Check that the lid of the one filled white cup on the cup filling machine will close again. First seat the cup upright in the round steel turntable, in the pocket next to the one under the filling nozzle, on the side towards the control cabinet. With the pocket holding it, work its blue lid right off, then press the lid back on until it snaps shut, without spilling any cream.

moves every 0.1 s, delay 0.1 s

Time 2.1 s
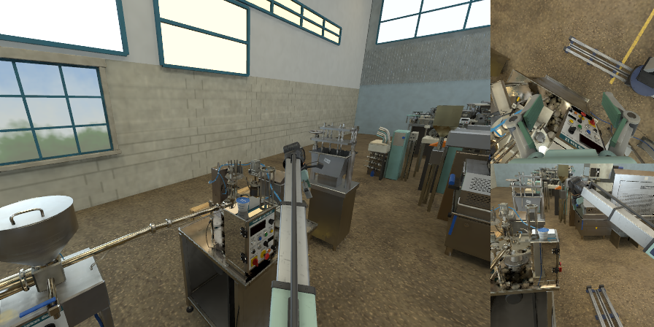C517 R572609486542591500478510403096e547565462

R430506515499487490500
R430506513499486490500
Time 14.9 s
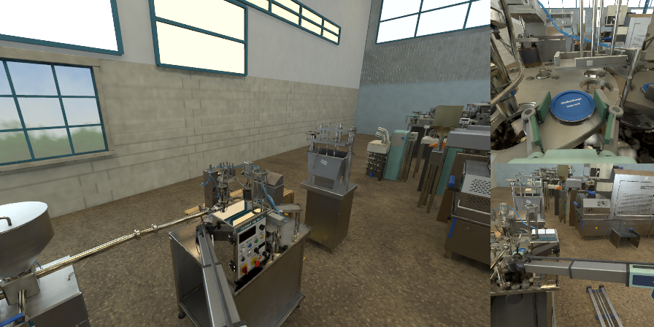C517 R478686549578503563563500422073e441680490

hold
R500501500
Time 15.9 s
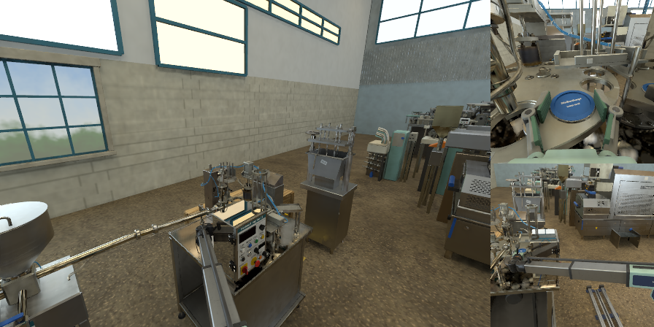C517 R478687550578502563563500422073e441681491

hold
hold
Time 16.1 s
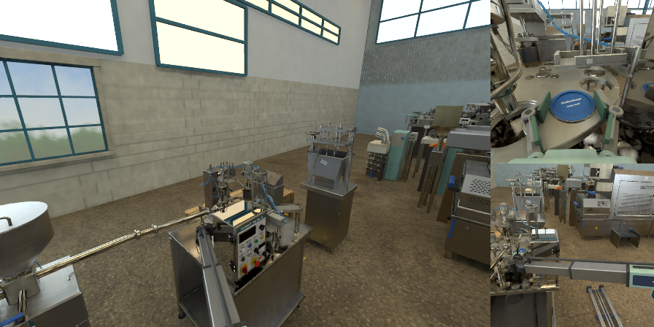C517 R478687550578502563563500422073e441681490

hold
hold
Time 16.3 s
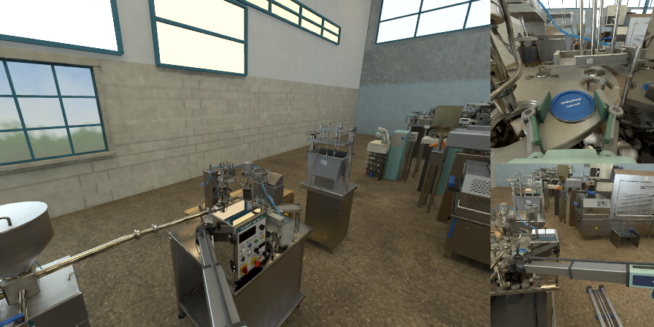C517 R478687550578503563563500422073e441681490

R500500500500500500510
R500500499500500500509
hold
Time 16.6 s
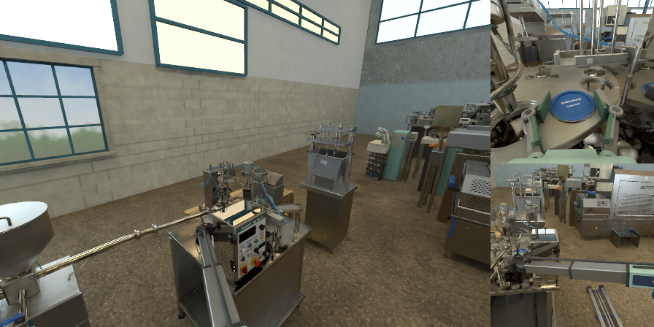C517 R478687549578503563563500422073e441681490

hold
hold
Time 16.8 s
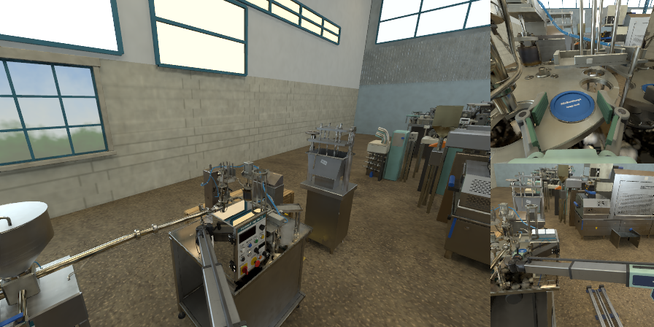C517 R478687549578503563563500422082e442681490

hold
hold
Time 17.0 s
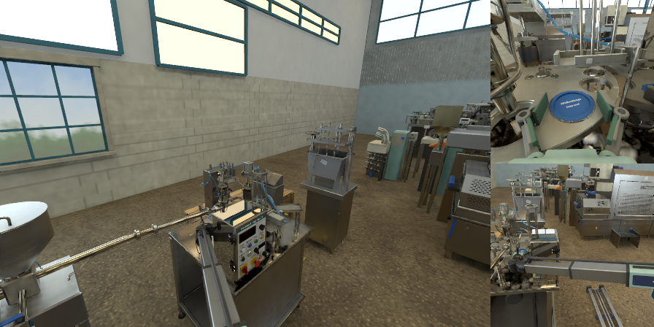C517 R478687549578503563563500422082e441681490

hold
hold
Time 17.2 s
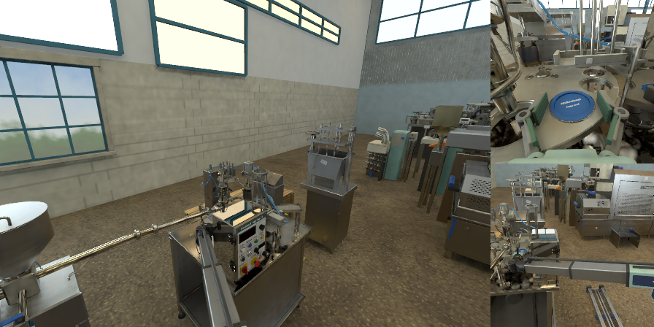C517 R478687549578503563563500422082e441681490

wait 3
R500501500500500500482
hold
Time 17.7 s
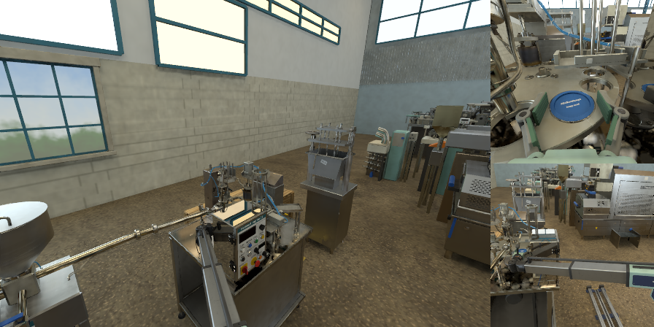C517 R478687549578503563563500422082e441681490

hold
hold
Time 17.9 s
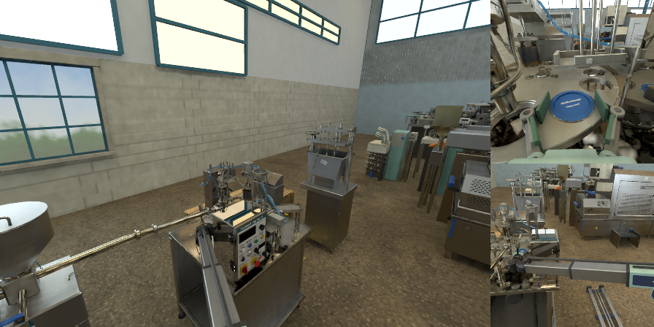C517 R478687549578503563563500422074e441681490

hold
hold
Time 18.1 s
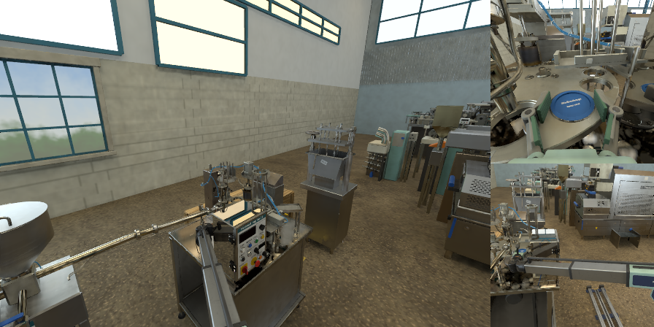C517 R478687549578503563563500422073e441681490

R500500501
R500499501
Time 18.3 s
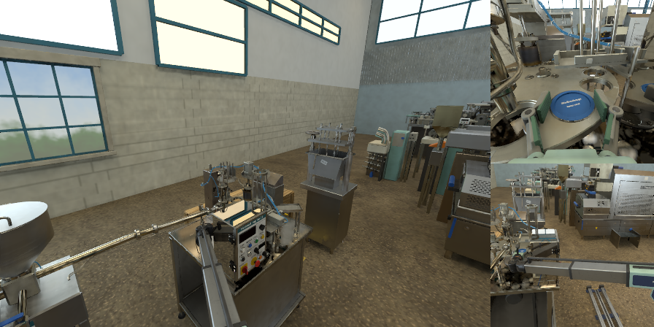C517 R478687549578503563563500422073e441681490

R500498502
R501498503
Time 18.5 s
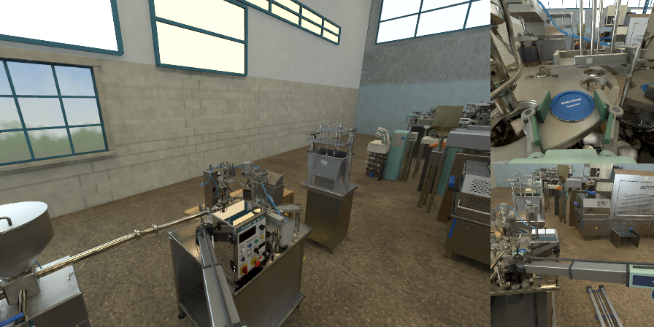C517 R478687549578503563563500422073e441681490

R501498504
R502498504
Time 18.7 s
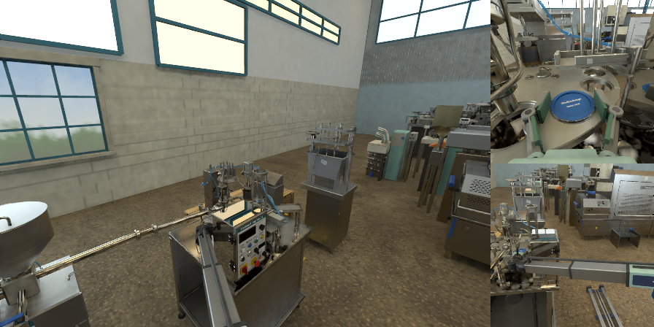C517 R478687550578503563563500422073e441680490

R502499505
R502499506
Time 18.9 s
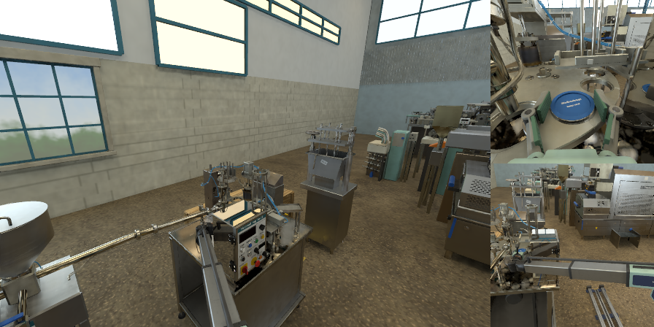C517 R478687550578503562562500422073e441680491

hold
R502500507
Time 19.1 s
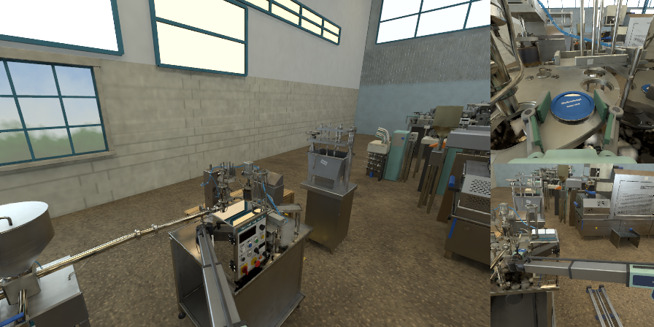C517 R478686550578503562562500422073e441680492

R503500507
hold
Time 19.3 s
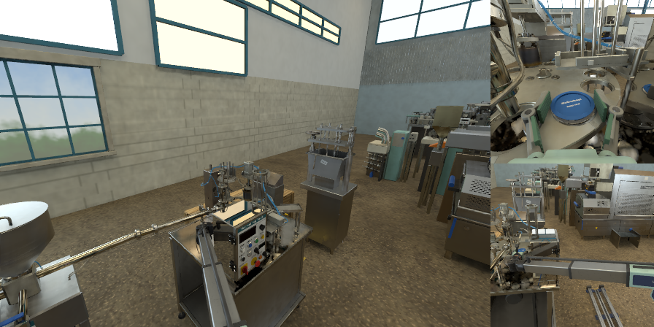C517 R478686551578503562562500422073e441680492

hold
hold
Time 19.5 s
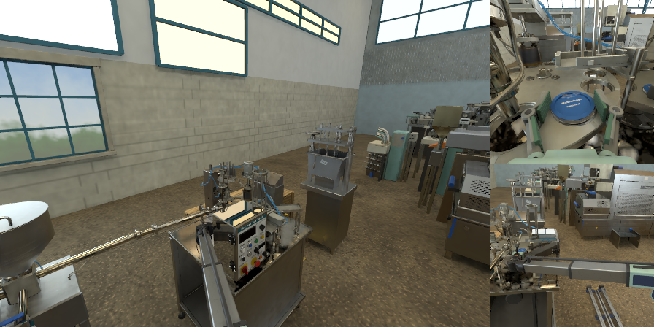C517 R478686551578503562562500422073e441680492

R502502504
R501502502
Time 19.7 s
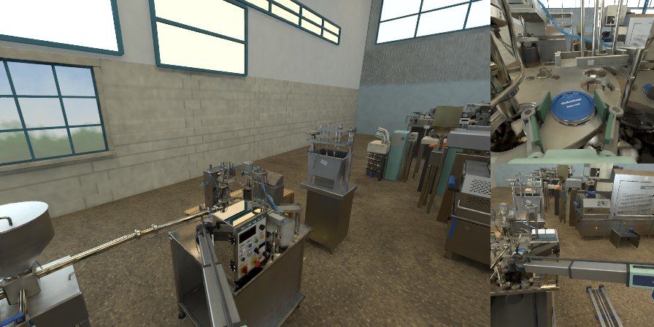C517 R478686551578503562562500422073e441680492

R500502500
R499502498
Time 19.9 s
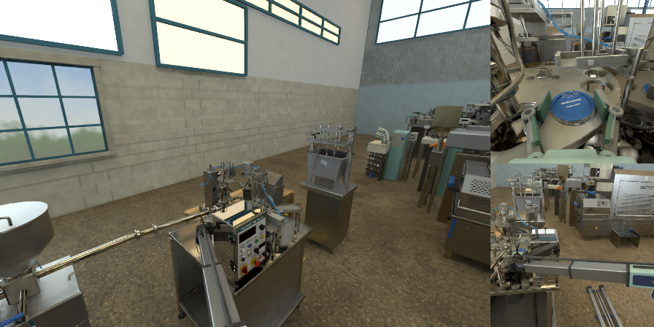C517 R478686550578503563563500422073e441680492

R499500498
R500496499
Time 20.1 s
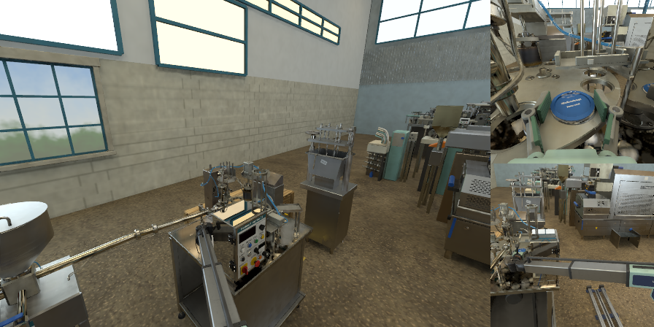C517 R478687550578503563563500422073e441680491

R501489498
R502480496
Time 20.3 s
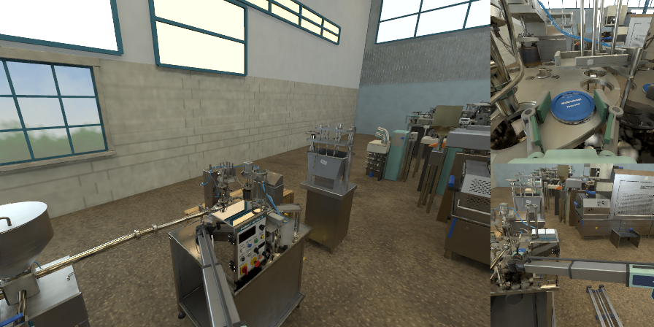C517 R478686550578503563563500422073e441680491

R503471493
R504464492
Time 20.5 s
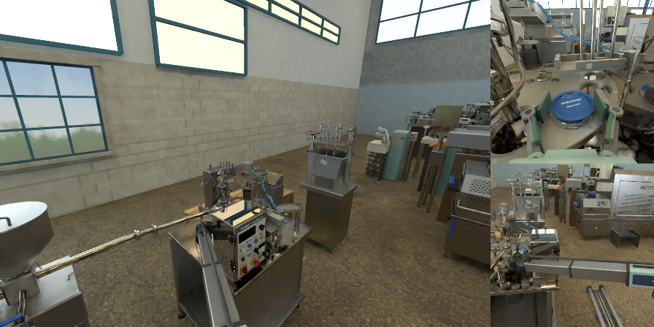C517 R478683549578503563563500422073e441678490

R504461493
R503463496
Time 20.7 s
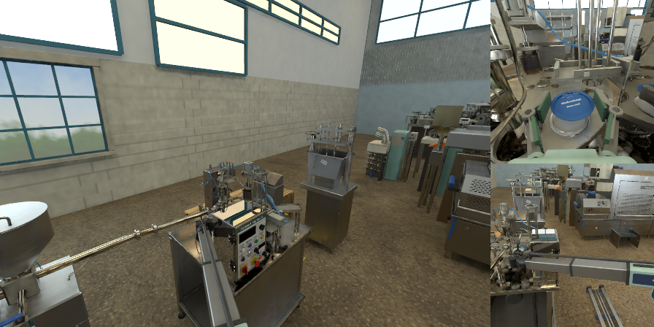C517 R479677548578503563563500422073e442673489

R501469498
R501477499
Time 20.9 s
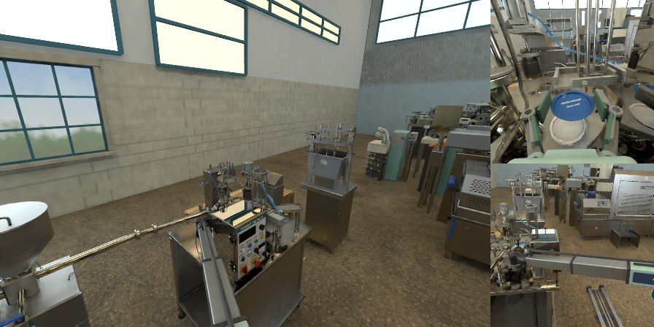C517 R479671547578503563563500422073e443667488

R500486500
hold
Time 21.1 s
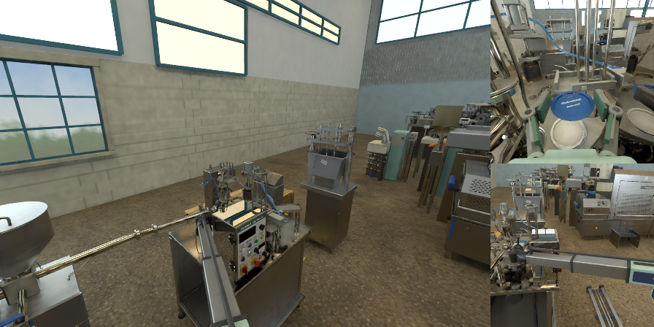C517 R480667547578503563563500422073e443663488

hold
hold
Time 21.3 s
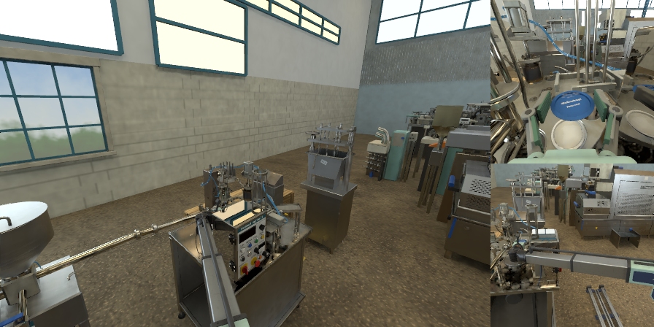C517 R480666547578503563563500422073e443662488

hold
R500506500
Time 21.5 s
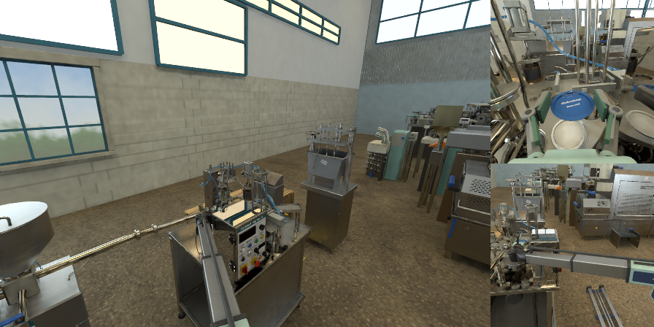C517 R480666547578503563563500422073e443662488

R500514500
R500524501
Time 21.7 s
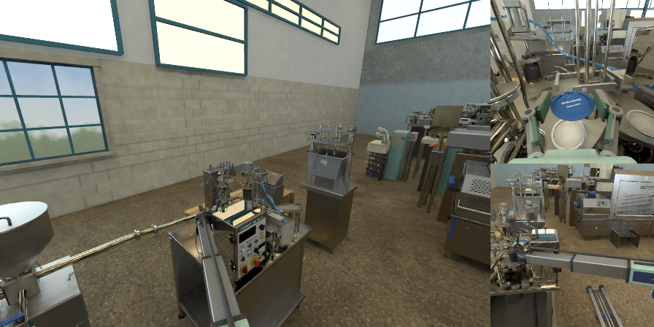C517 R479667547578503563563500422073e443662488

R499532502
R498536504
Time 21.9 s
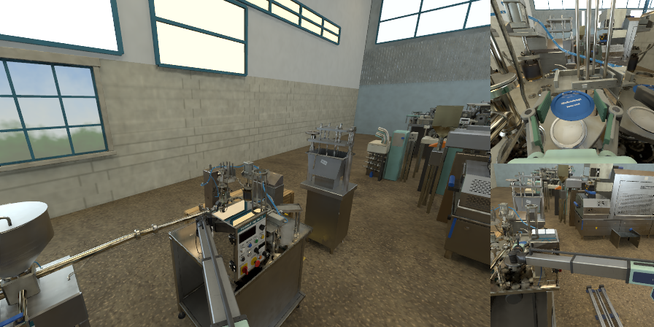C517 R479671547578503563563500422073e443665488

R496538506
R496533507
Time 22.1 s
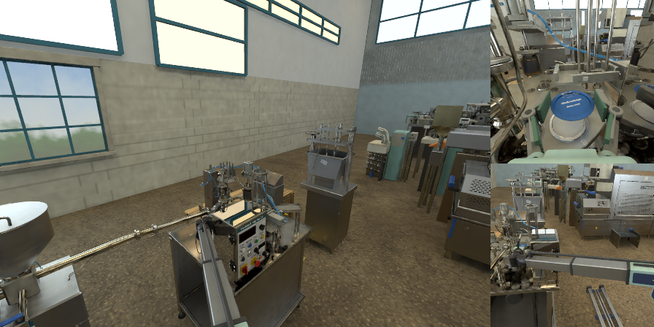C517 R479677548578502563563500422073e442670488

R496526506
R497519504
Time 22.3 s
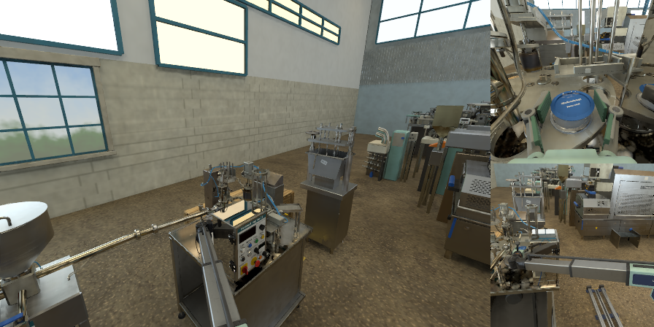C517 R478682549578502563563500422073e442675490

R498512502
R499508501
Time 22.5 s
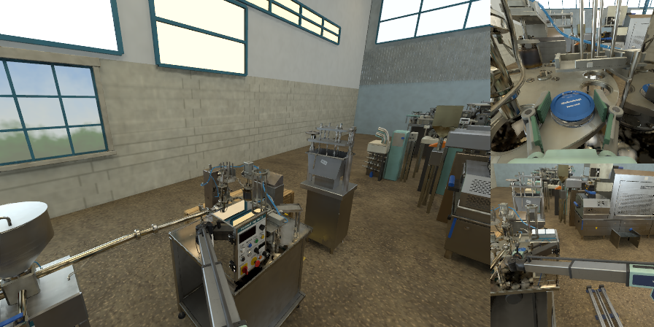C517 R478685550578503563563500422073e441679490

R500506500
R500505500
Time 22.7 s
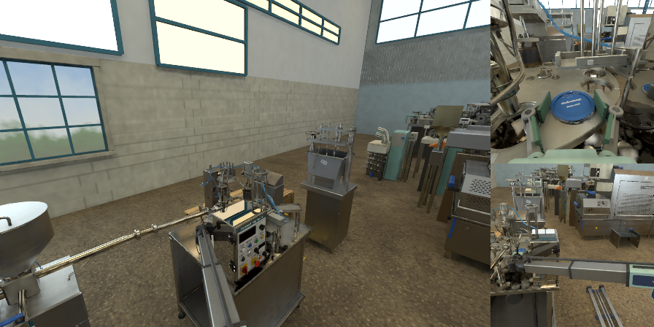C517 R478686550578503563563500422073e441680491

R500505500
R500506500
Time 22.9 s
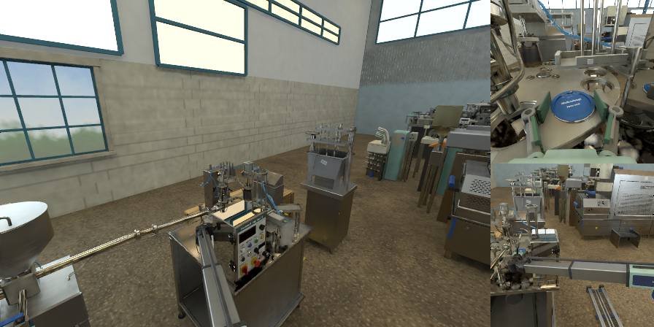C517 R478687550578502563563500422073e441681491

R500508500
R500510500
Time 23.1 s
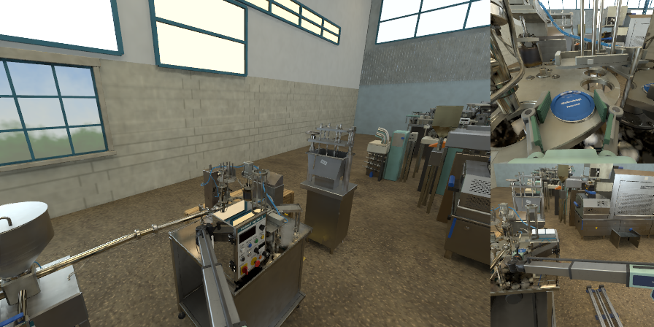C517 R478687550578502563563500422073e441681491

R500511500
hold
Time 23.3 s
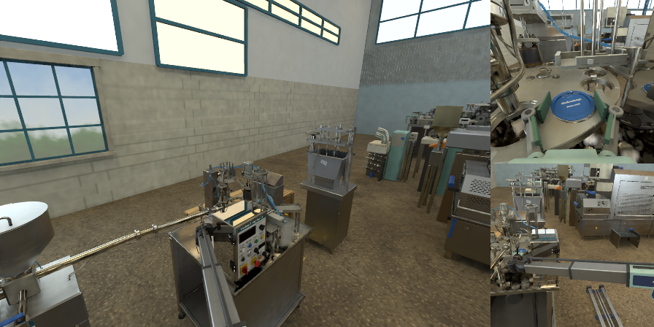C517 R478687550578501563563500422073e441682491

hold
R501506500499500502510
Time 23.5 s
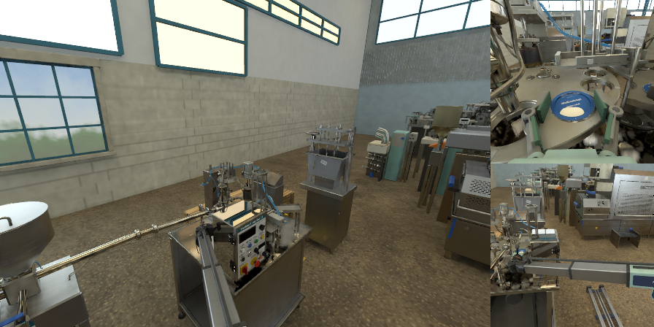C517 R478687550578501563563500422073e441682492

R501502500499500501509
R500501500
